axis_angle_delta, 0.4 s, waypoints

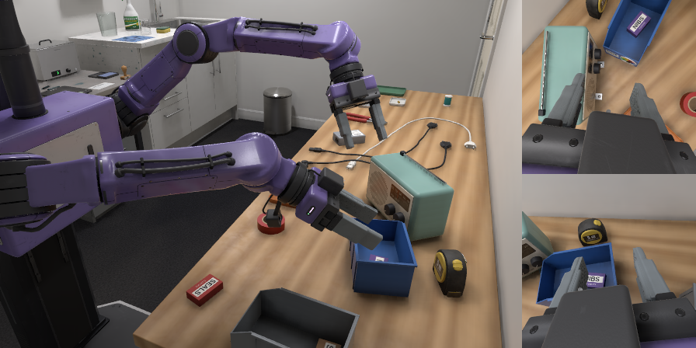R 772 29 146, 83 25 -50, 29 -96 0, 60. L 710 263 198, 44 -36 -82, -81 -55 -20, 60. Camera 841 -512 520, -38 80 -47, 90 43 -1

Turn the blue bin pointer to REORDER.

right position: -0.1 0.0 0.4; rotation: -0.13 0.95 0.28 0.1
left position: 0.0 0.0 0.0; rotation: -0.24 0.97 -0.09 0.1
